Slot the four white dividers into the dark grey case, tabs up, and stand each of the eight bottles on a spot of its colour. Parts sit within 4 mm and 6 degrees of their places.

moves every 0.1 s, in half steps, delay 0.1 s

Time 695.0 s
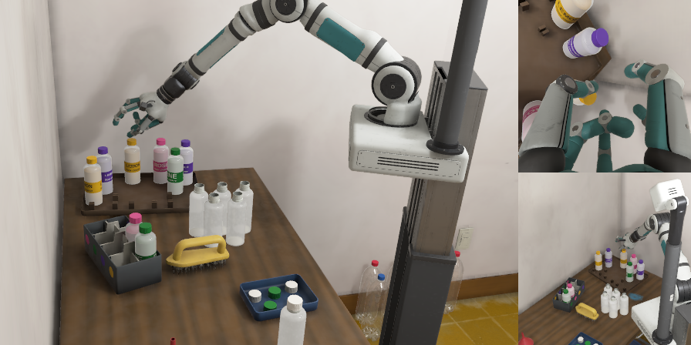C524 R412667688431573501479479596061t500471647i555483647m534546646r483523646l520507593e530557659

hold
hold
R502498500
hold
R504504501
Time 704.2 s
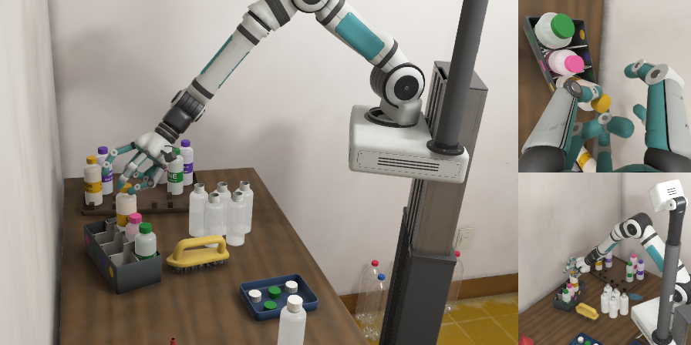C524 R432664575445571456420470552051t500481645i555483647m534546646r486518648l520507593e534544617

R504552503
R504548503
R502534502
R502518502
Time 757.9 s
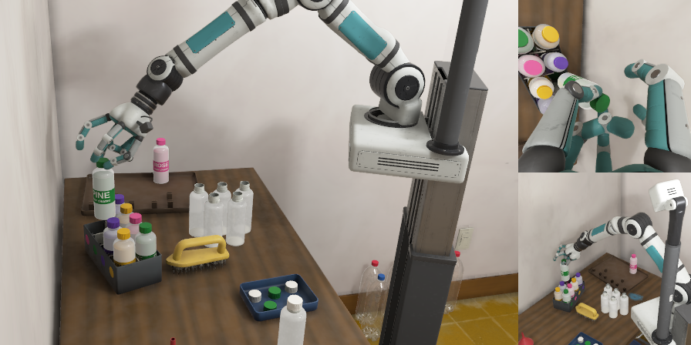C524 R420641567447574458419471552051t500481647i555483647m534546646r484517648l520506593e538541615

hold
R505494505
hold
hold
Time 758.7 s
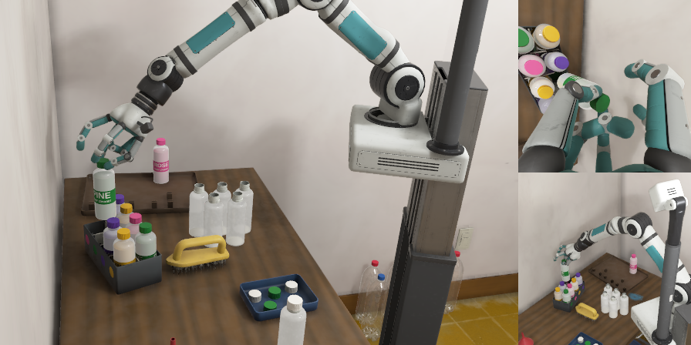C524 R420643568447574459419471551051t500481647i555483647m534546646r484517648l520506593e537542615

R504546501
R504548503
R503544505
R504536503
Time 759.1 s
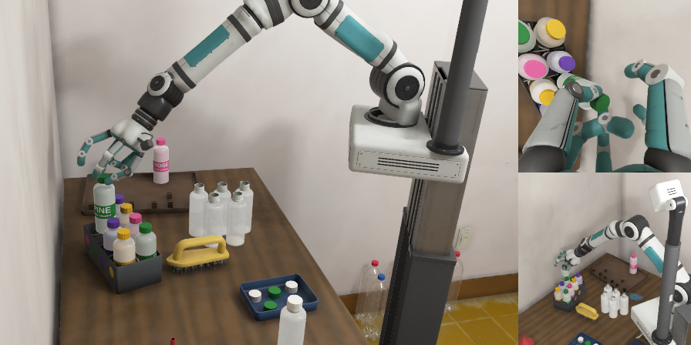C524 R420655568447574459419470551051t500481647i555483647m534546646r484517648l520506593e534547614

R504528503
R504526503
R504528503
R504538503
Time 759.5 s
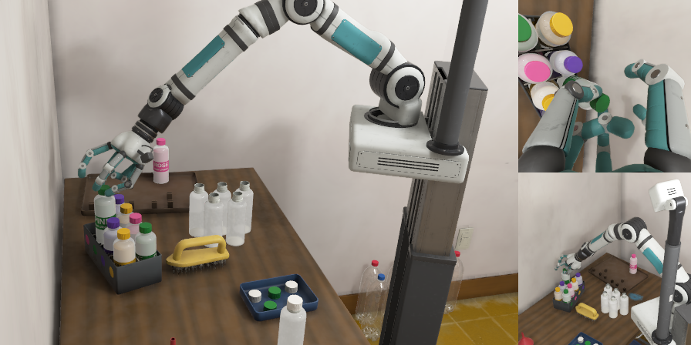C524 R420661568446574459420470551051t500481647i555483647m534546646r484517648l520506593e531550613

R504548503
R504550503
R504546503
R506534503
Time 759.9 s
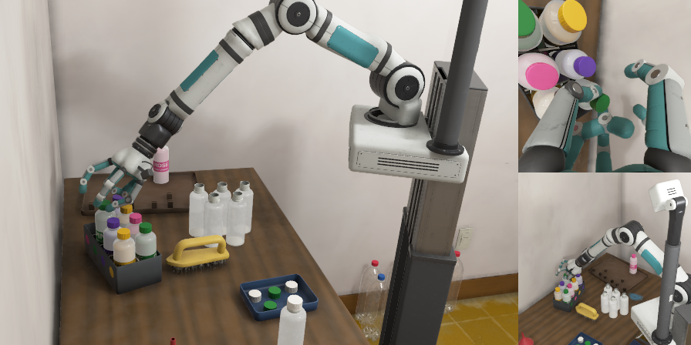C524 R420672568447574459419470551051t500481647i555483647m534546646r484517648l520506593e527557612

R506518503
R504504503
R504498503
hold
hold
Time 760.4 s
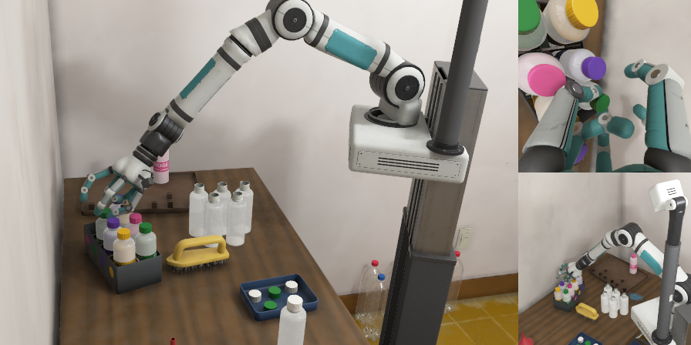C524 R420675568446574459420470551051t500481647i555483647m534546646r484517648l520506593e526559612

Rt500489498r496506500
Rt500491497r496506499
Rt500491497
R504500503t500492500r498505500
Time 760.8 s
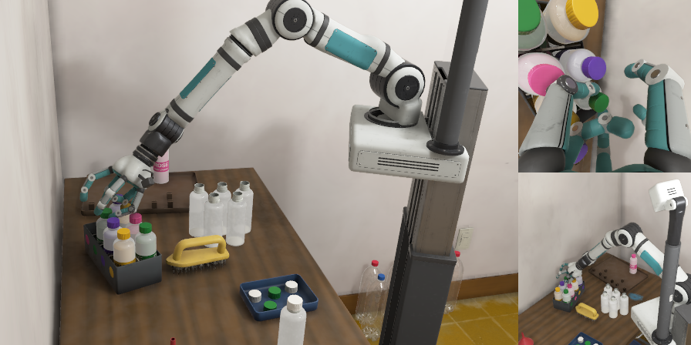C524 R420675568446574459420470551061t500471644i555483647m534546646r481522647l520506593e526559612

Rt500498502r501502500
hold
R502498500t500505503
hold
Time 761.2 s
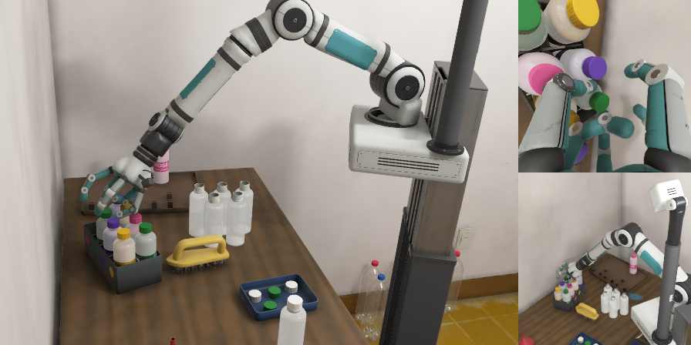C524 R420675568446574459420470551062t500470646i555483647m534546646r482523647l520506593e526559612

Rt500502501r501499500
Rr501500500
Rt500499499
Rt500499499
R504496503
R504488503
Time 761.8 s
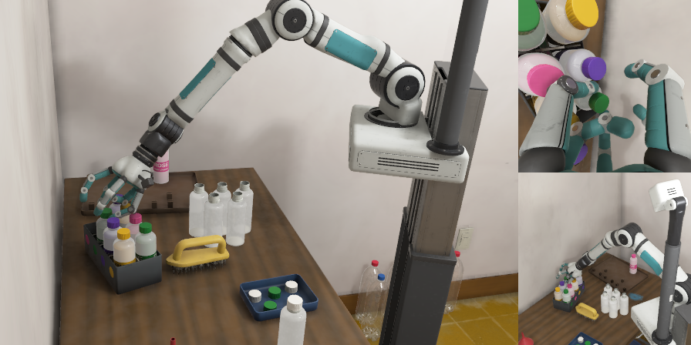C524 R420675568446574459420470551060t500472647i555483647m534546646r483523647l520506593e526559612

R504476503
R504460503
R503450507
R505454519500504500500
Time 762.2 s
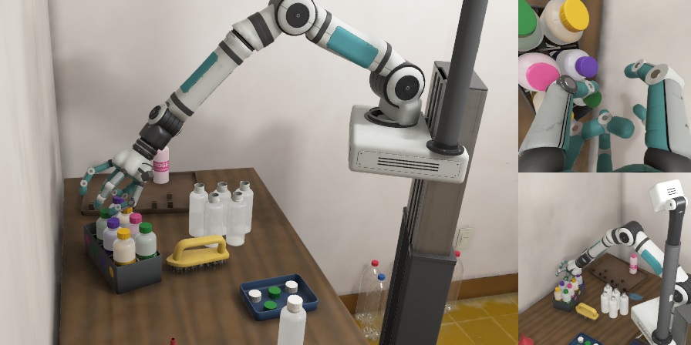C524 R420668568446574459420470551061t500472646i555483647m534546646r483523647l520506593e528554612

R507464537500506500500
R509476564500508498500
R512486585498512498500
R514494599498516498500
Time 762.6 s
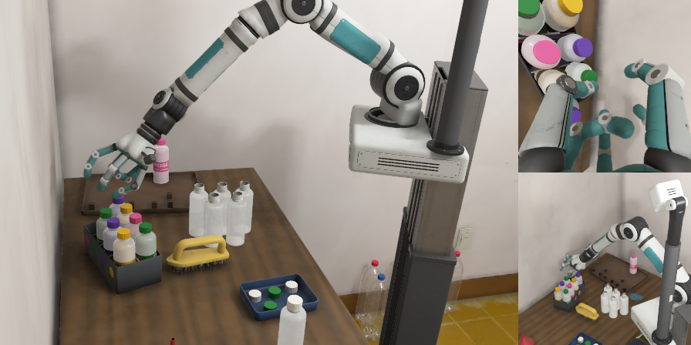C524 R421662580444574462423471557061t500472646i555483647m534546646r483523647l520506593e532548618

R515496603498516498500
R515498605498516500500
R515498605498516500500
R515498605500516498500
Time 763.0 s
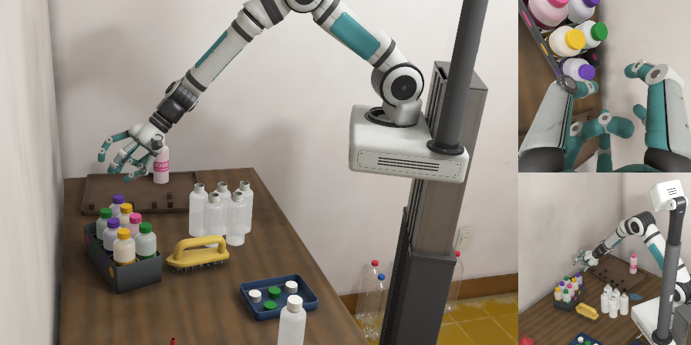C524 R425662606440574469431473567061t500472646i555483647m534546646r483523647l520506593e534544627

R513496605500516498500
R513498605498516498500
R515498605498514498500
R515496605498514500500
